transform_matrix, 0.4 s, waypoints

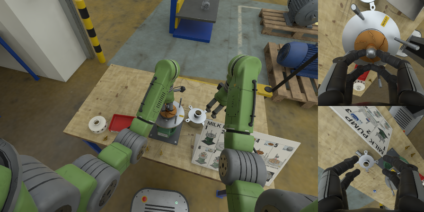R 501 -231 1065, 0 0 -100, -56 83 0, 54, tips 18 -35 147, 18 35 147, -18 35 146, -18 -35 147. L 536 17 1002, 0 0 -100, -96 -28 0, 17, tips 18 17 145, 18 -16 145, -18 -5 141, -18 5 141. Base. Head 6 56. Camera 105 5 1649, 56 5 -83, 10 -100 0
right matrix: -0.827 -0.562 -0.003 0.501 -0.562 0.827 0.003 -0.231 0.001 0.005 -1.000 1.065; gripper: 0.054; thumb: 0.018 -0.035 0.147; index: 0.018 0.035 0.147; middle: -0.018 0.035 0.146; ring: -0.018 -0.035 0.147
left matrix: 0.280 -0.960 0.000 0.536 -0.960 -0.280 0.004 0.017 -0.004 -0.001 -1.000 1.002; gripper: 0.017; thumb: 0.018 0.017 0.145; index: 0.018 -0.016 0.145; middle: -0.018 -0.005 0.141; ring: -0.018 0.005 0.141
base: 0.000 0.000 0.000
head: 0.097 0.975

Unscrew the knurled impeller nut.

right matrix: -0.827 -0.562 -0.003 0.501 -0.562 0.827 0.003 -0.230 0.001 0.004 -1.000 1.065; thumb: 0.019 -0.035 0.146; ring: -0.018 -0.036 0.147
left matrix: 0.268 -0.963 0.000 0.537 -0.963 -0.268 -0.003 0.017 0.003 0.001 -1.000 1.003; gripper: 0.016; thumb: 0.018 0.018 0.145; index: 0.018 -0.017 0.146; middle: -0.018 -0.005 0.142; ring: -0.018 0.006 0.142
